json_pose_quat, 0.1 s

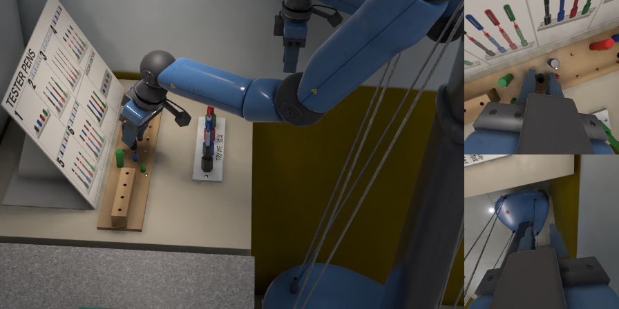R 233 -236 1006, 1 0 -100, 0 -100 0, 30. L 576 -62 905, 30 -17 -94, -49 -87 0, 24. Base. Camera 358 1171 1943, 0 -75 -66, -100 -4 5
{"right": {"position": [0.233, -0.236, 1.006], "rotation": [0.001, 1.000, 0.001, 0.007], "gripper": 0.030}, "left": {"position": [0.576, -0.062, 0.905], "rotation": [0.046, 0.952, -0.252, 0.169], "gripper": 0.024}, "base": [0.000, 0.000, 0.000]}

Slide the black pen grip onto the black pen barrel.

{"left": {"position": [0.576, -0.061, 0.895]}}
